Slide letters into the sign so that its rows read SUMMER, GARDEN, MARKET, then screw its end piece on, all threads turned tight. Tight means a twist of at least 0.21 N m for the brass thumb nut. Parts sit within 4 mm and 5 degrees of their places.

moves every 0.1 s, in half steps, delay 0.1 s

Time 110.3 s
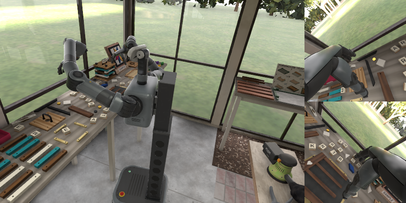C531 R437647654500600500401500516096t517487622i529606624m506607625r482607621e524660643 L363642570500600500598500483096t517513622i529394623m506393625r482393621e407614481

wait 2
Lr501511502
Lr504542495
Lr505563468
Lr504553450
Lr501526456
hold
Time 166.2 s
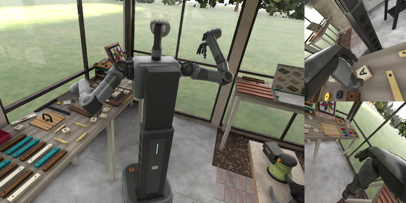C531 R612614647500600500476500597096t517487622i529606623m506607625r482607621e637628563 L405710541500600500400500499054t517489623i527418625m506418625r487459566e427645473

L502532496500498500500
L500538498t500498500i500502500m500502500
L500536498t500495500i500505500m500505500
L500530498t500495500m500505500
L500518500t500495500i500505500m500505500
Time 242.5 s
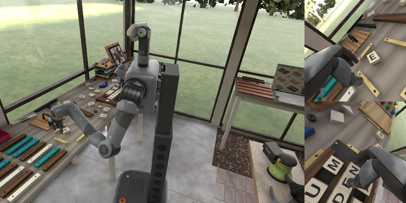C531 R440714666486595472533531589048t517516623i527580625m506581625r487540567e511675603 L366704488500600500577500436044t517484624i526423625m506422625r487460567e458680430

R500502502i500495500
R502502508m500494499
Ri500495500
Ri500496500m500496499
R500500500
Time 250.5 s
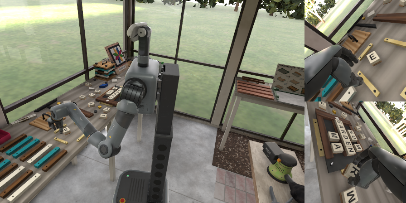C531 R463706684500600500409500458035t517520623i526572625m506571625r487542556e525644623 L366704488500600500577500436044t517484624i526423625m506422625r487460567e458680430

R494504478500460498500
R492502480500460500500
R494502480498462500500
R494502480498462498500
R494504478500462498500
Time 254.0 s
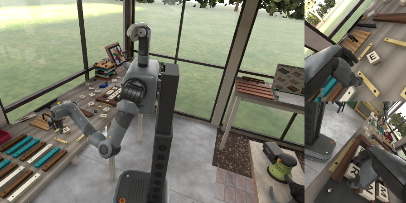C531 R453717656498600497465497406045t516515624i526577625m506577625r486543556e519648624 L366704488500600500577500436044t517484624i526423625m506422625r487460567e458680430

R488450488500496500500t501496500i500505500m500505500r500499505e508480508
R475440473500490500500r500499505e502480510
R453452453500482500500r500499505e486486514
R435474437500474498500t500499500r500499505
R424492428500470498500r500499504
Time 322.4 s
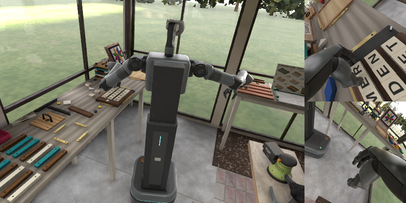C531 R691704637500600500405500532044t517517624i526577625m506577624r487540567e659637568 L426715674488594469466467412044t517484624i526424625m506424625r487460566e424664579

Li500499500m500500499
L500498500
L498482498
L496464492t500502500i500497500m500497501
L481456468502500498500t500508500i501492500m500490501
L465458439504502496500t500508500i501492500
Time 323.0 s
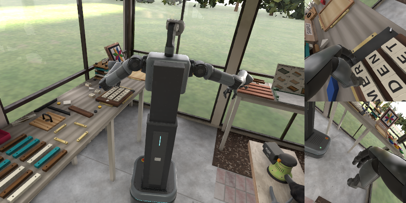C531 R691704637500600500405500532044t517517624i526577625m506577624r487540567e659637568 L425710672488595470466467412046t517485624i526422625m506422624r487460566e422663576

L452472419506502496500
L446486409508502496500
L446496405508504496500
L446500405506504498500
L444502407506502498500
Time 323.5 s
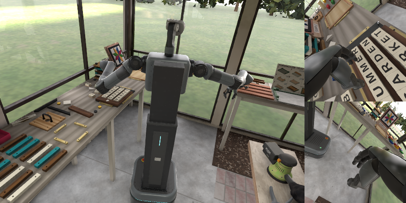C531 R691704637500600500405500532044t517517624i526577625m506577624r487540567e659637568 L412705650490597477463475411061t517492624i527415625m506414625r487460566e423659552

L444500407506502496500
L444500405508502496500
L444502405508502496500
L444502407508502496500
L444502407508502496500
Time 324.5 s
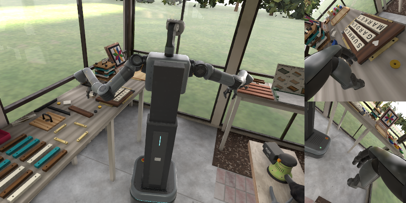C531 R691704637500600500405500532044t517517624i526577625m506577624r487540567e659637568 L381707600497600492458492410061t517492624i527415625m506414625r487460566e436653525

L444512407508502496500
L446514409506502498500
L448514413506502498500
L460510431504502498500
L471506453502502498500
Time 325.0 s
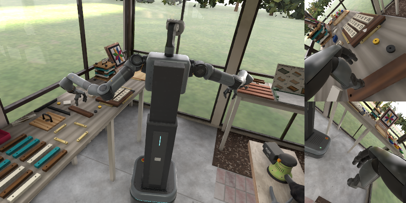C531 R691704637500600500405500532044t517517624i526577625m506577624r487540567e659637569 L367710576500600500456500410061t517492624i527415625m506414625r487460566e434651525

L484504478
L496502494
hold
hold
L502512500
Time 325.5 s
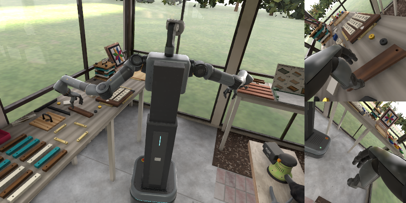C531 R691704637500600500405500532044t517517624i526577625m506577624r487540567e659637568 L365711572500600500455500411061t517492624i527415625m506414625r487460566e433651526

L504526500
L504534500
L502536498t500496500i500502500m500503500
L502536498t500493500i500504500m500505500
L502530500m500505500
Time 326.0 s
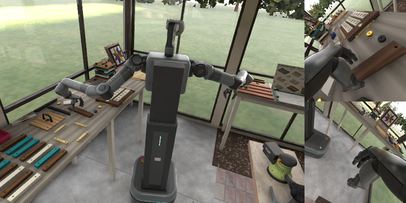C531 R691704637500600500405500532044t517517624i526577625m506577624r487540567e659637568 L365718572500600500455500411059t517490624i527415625m506415625r487460566e433653528

L500516500t500495500i500505500m500505500
Lt500496500i500505500m500505500
Li500505500m500506500
Lt500497500i500505500m500506500
Lt500501500i499505500m500501500
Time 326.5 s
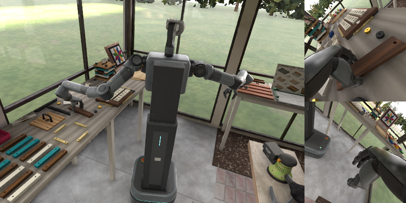C531 R691704637500600500405500532044t517517624i526577625m506577624r487540567e659637568 L365721572500600500455500411045t517485624i526422625m506423625r487460566e433654529

Lt500495500i500502500m500503499
L500496500t501483497i500507498m500507497r500500498
L500480500t502472493i499511497m500512496r500500497
L502460502t503470492i499513497m500513496
L506440508i499515497m500515496r500500497
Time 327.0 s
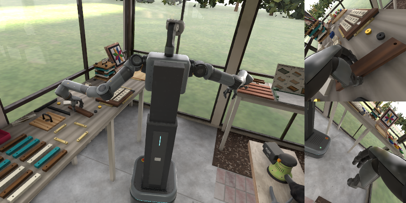C531 R691704637500600500405500532044t517517624i526577625m506577624r487540567e659637568 L365719572500600500455500411042t517482623i526424624m506424624r487460564e433654528

L514428522r500500497
L531442551500498500500
L548466577r500500497
L558486591500498500500
L560496593
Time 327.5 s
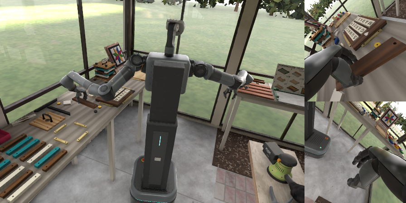C531 R691704637500600500405500532044t517517624i526577625m506577624r487540567e659637568 L375705587499600499456499410041t517482623i526424624m506424624r487460560e437653523

L560500595502498498500r500499498
L558500593502498498500
L558498593500498500500
L558498593500498500500r500499499
L560498595502498500500
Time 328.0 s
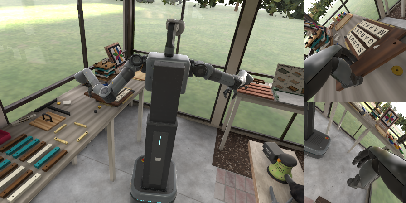C531 R691704636500600500405500532044t517517624i526577625m506577624r487540567e659637568 L391705612500600499458499409041t517482623i526424624m506424624r487459558e438658528

L560500593502498500500e487514528
L558500593500496500500
L558500593
L558500593502498500500
L558502593502498500500
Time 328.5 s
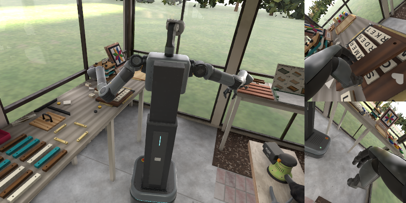C531 R691704637500600500405500532044t517517624i526577625m506577624r487540567e659637568 L407705637500600499460499408041t517482623i526424624m506424624r487458557e434662538

L560504593
L560504593500498500500
L558504591
L558506593502498500500
L558508593502498500500
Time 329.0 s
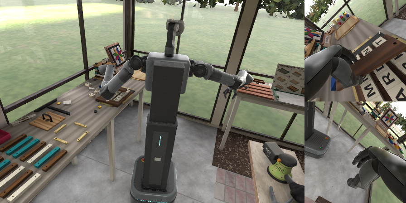C531 R691704637500600500405500532044t517517624i526577625m506577624r487540567e659637568 L423707662500600499462499408041t517482623i526424624m506424624r487458557e430668555

L558506591502498500500
L556506591502496500500
L554508587e516520580
L545506567
L531504545
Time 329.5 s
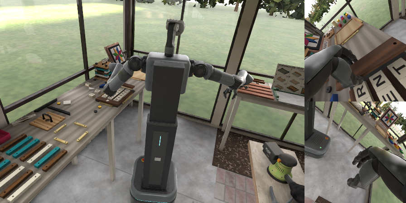C531 R691704637500600500405500532044t517517624i526577625m506577624r487540567e659637568 L438709685500600500463500407041t517482623i526424624m506424624r487458557e432672576

L514502522
hold
hold
hold
L492504482500500498500
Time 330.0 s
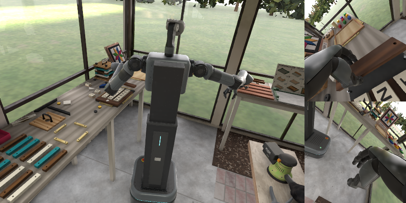C531 R691704637500600500405500532044t517517624i526577625m506577624r487540567e659637568 L439709688500600500464500407041t517482623i526424624m506424624r487458557e433673578

L487508466500500494500
L487512466
L491514476498500496500
L494512488
hold
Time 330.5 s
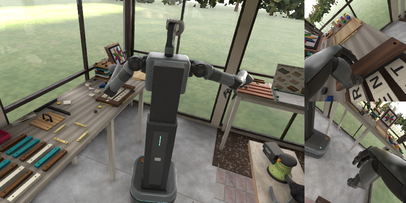C531 R691704636500600500405500532044t517517624i526577625m506577624r487540567e659637568 L437712681504600499464501407041t517482623i526424624m506424624r487458557e433673572

hold
hold
L500502498
L500506500
L500510500
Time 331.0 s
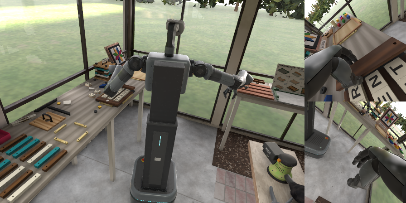C531 R691704636500600500405500532044t517517624i526577625m506577624r487540567e659637568 L437713681503600499464501407041t517482623i526424624m506424624r487458557e433673572

L500508500
L500506500
hold
hold
hold
L500504500
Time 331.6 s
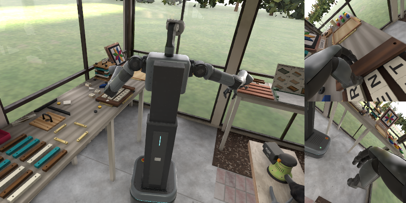C531 R691704637500600500405500532044t517517624i526577625m506577624r487540567e659637568 L437715681503600499464501407041t517482623i526424624m506424624r487458557e433673572

L500508498
L500510498
L500510500t502478495i499511498m500511497r500499499
Lt500492499i500504499m500504499r500500499
L500502500t500501500i500499500m500499500r500501500
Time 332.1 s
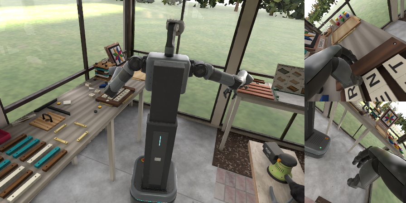C531 R691704637500600500405500532044t517517624i526577625m506577624r487540567e659637568 L437717681503600499464501407042t517483623i526424624m506424624r486457557e434674572

Lt500501500i500499500m500499500r500501501
Lt500502500i500498500m500498500
Lt500502500i500498500m500498500
Lt500505500i500496500m500496500r500500501
Lr500501505
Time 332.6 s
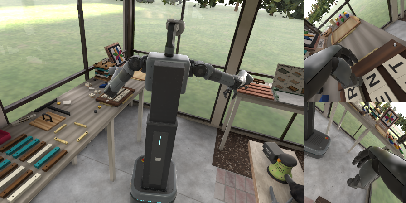C531 R691704637500600500405500532044t517517624i526577625m506577624r487540567e659637568 L437717681503600499464500407048t517486623i527420624m506420624r487458558e434674572

Li500499500m500499500r500501505
Lr500501506
Lr500500505
Lr500500504
hold
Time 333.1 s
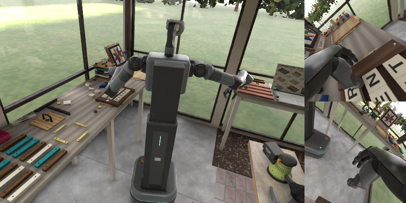C531 R691704637500600500405500532044t517517624i526577625m506577624r487540567e659637568 L437717681503600499464500407053t517489623i527419624m506419624r487459566e434674572

hold
L500480500t501500500
L496460498500498500500t500497500i500503500m500503500
L476446481500490500500t500495500i500505500m500505500
L455446463500482500500t500495500
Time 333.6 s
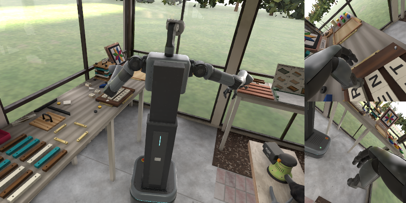C531 R691704637500600500405500532044t517517624i526577625m506577624r487540567e659637568 L435710680503600499466500406048t517487623i526422624m506422624r487459566e432672570

L431462444500474500500t500495500i500503500m500503500
L417484434500468500500
L412498430500466500500t500490499i500505500m500505499r500500498
L412500430500466502500t500499500i500501500m500501500r500501500e519500442
L412500430500466502500t500493499i500504499m500504499r500500499
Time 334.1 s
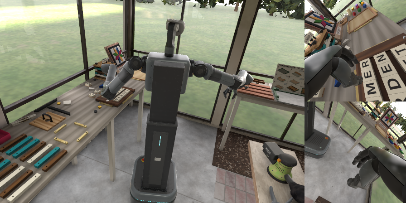C531 R691704637500600500405500532044t517517624i526577625m506577624r487540567e659637568 L413705663503600501494501400034t517478623i526427624m506427624r487460565e433671555

L412502430498464500500t500504501i500498501m500498501r500500501
L410502430498464500500i500498501
L410500430500466502500
L412500430500466502500
L412500430498466502500
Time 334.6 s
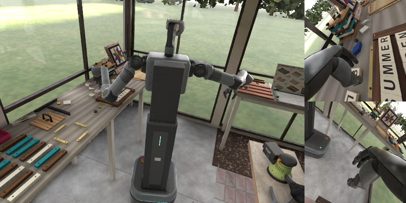C531 R691704637500600500405500532044t517517624i526577625m506577624r487540567e659637568 L389705644502600501526501404040t517482624i526425625m506425625r487460566e437669544

L412502430498466502500
L412502430500466502500
L412502430500464502500
L410504430498464502500
L410506430498466500500
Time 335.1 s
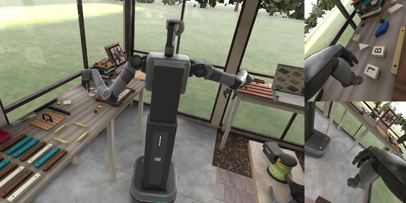C531 R691704637500600500405500532044t517517624i526577625m506577624r487540567e659637568 L365706626501600501556500417040t517482624i526425625m506425625r487460566e438668541

L412506430498466502500
L412508430500466502500
L412510430500466502500
L412510430498466502500
L411510432498466502500
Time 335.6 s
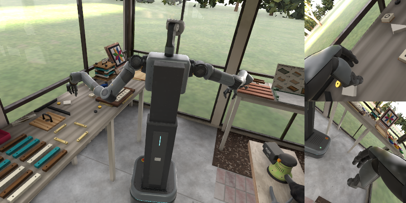C531 R691704636500600500405500532044t517517624i526577625m506577624r487540567e659637568 L341708607501600501579500438040t517482624i526425625m506425625r487460566e434666543

L411510432498464502500
L413510434498466502500
L427508444498472502500
L445506459500478502500
L470504477500488502500
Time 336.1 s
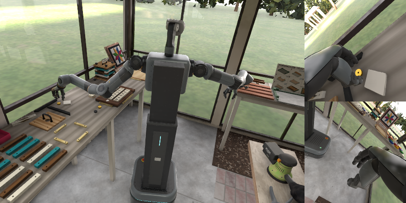C531 R691704637500600500405500532044t517517624i526577625m506577624r487540567e659637568 L321711591501600501593499463040t517482624i526425625m506425625r487460566e426662550

hold
hold
hold
hold
L500500500
L498506502
